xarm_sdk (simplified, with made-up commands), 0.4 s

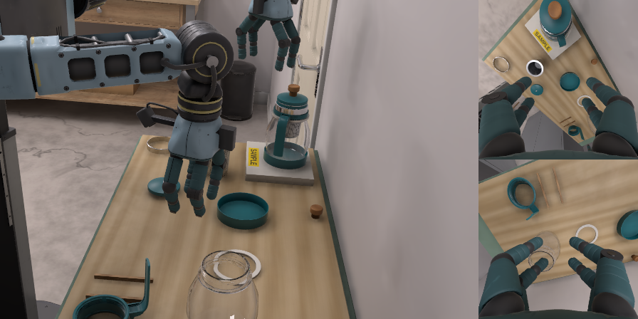R 550 -241 1061, -2 1 -100, 0 100 1, 37, tips 19 -30 130, 19 24 130, -19 24 130, -19 -24 130. L 536 167 1167, 0 0 -100, 92 -38 0, 80, tips 19 49 131, 19 -47 131, -19 -47 131, -19 47 131. Base. Camera 791 -871 1474, -24 86 -46, 95 31 7
right.set_servo_cartesian([549.6, -241.4, 1061.2, 179.5, -0.9, 180.0])
right.set_gripper_position(284)
right.move_thumb(18.6, -29.7, 130.0)
right.move_index(18.6, 23.8, 129.5)
right.move_middle(-18.6, 23.8, 129.5)
right.move_ring(-18.6, -23.8, 129.5)
left.set_servo_cartesian([536.2, 167.4, 1166.9, 179.9, -0.1, 67.5])
left.set_gripper_position(608)
left.move_thumb(18.6, 49.1, 131.4)
left.move_index(18.6, -47.1, 131.4)
left.move_middle(-18.6, -47.1, 131.4)
left.move_ring(-18.6, 47.1, 131.4)
base.move(0.0, 0.0, 0.0)

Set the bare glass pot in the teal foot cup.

right.set_servo_cartesian([619.1, -289.8, 1035.1, 180.0, 0.0, 180.0])
right.set_gripper_position(515)
right.move_thumb(18.6, -42.2, 131.1)
right.move_index(18.6, 41.8, 131.0)
right.move_middle(-18.6, 41.8, 131.0)
right.move_ring(-18.6, -41.7, 131.0)
left.set_servo_cartesian([530.8, 159.4, 1172.3, 179.9, -0.1, 91.6])
left.set_gripper_position(648)
left.move_thumb(18.6, 50.8, 130.5)
left.move_index(18.6, -50.9, 130.9)
left.move_middle(-18.6, -50.9, 130.9)
left.move_ring(-18.6, 50.9, 130.8)
base.move(0.0, -0.1, 0.0)
